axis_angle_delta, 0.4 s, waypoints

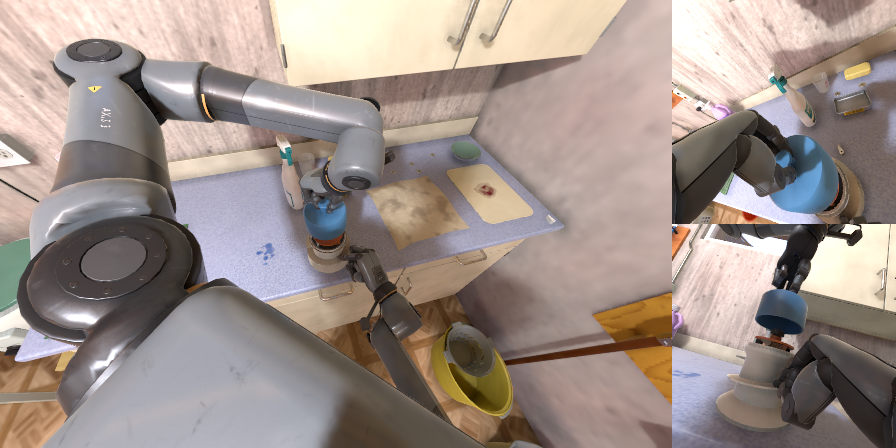R 392 166 61, 21 81 -55, 53 38 76, 0, tips 24 43 81, 23 47 124, 6 44 75, -13 40 67. L 409 239 238, 0 0 -100, -25 -97 0, 14, tips 16 -30 123, 25 -61 124, 6 -60 124, -13 -42 57. Base. Head 30 54. Camera 112 36 649, 51 29 -81, 50 -87 0

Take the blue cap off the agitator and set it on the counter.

right position: 0.0 -0.2 -1.1; rotation: -0.94 0.30 -0.14 1.2; thumb: 0.0 0.1 -0.1; index: -0.1 -1.8 -0.9; middle: 0.0 -0.1 0.0; ring: 0.0 -0.1 0.0
left position: 1.4 8.2 0.9; rotation: -0.04 0.06 -1.00 3.8; gripper: 0.0; thumb: 0.3 -2.7 -1.0; index: -0.1 1.6 -0.6; middle: 0.0 1.3 -0.6; ring: 0.0 0.1 0.0
base: 0.0 0.0 0.0
